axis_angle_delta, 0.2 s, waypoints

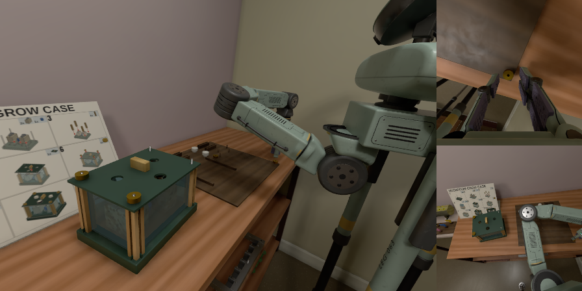R 392 -368 65, 0 0 -100, 10 -99 0, 37. Base. Camera 401 586 395, 27 -90 -34, -94 -32 11

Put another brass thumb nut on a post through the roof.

position: -0.6 0.1 -1.3; rotation: -0.64 -0.07 -0.76 0.5
base: 0.0 0.0 0.0
